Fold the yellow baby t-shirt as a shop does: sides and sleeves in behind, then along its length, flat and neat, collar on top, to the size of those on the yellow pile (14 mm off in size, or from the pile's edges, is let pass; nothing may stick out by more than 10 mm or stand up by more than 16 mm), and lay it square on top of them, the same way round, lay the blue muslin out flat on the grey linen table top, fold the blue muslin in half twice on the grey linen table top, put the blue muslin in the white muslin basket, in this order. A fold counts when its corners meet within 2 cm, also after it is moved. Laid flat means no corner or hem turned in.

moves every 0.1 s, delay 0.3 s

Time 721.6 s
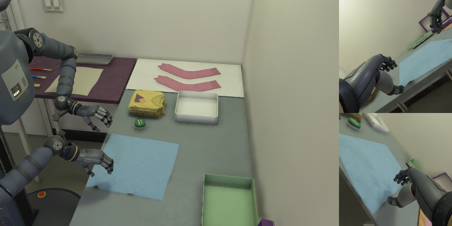C537 R433744471521598497593481531051t515514624i521580625m504580625r488580621l473582609e353712400 L424746541562576480427565521061t515491624i521416625m504415625r487415622l473413609e369700633

R497511499502510506500
R497512499502509506500
R498513499502509506500
R499515499501508505500
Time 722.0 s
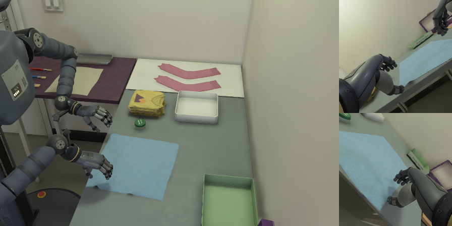C537 R432748471511599498598490516051t515514624i521580625m504580625r488580621l473582609e354715403 L424746541562576480427565521061t515491624i521416625m504415625r487415622l473413609e369700633

R499516499501506504500
R499514499501504503500
R499510499
R499505500500501500500
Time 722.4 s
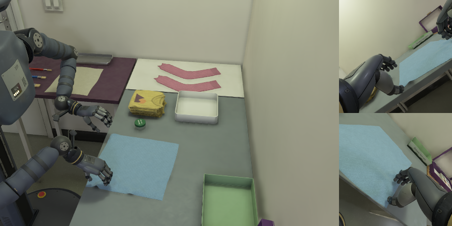C537 R430754470502600500600498503051t515514624i521580625m504580625r488580621l473582609e354719407 L424746541562576480427565521061t515491624i521416625m504415625r487415622l473413609e369700633

hold
hold
hold
hold
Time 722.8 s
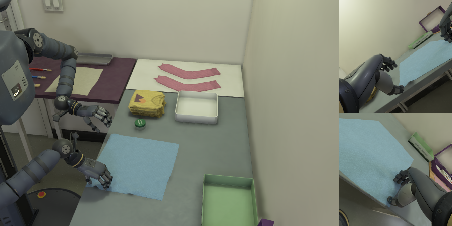C537 R430758470500600500600500500051t515514624i521580625m504580625r488580621l473582609e353720409 L424746541562576480427565521061t515491624i521416625m504415625r487415622l473413609e369700633

R500501500
R500502500
R500503500
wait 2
Rt500496500i500504500m500505500r500505500l500505500
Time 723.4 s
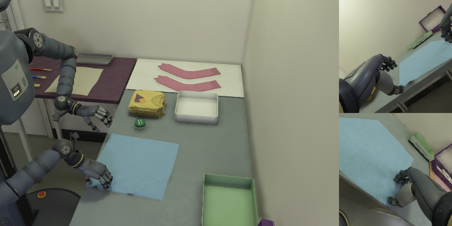C537 R430759470500600500600500500051t515514624i521580625m504580625r488580621l473582609e353720409 L424746541562576480427565521061t515491624i521416625m504415625r487415622l473413609e369700633

R499502500t499494500i500505500m500507500r500506500l500503500
Rt499493500m500507500l500504500
Rm500505500
R499502500t500496500m500503501
Rm500503501
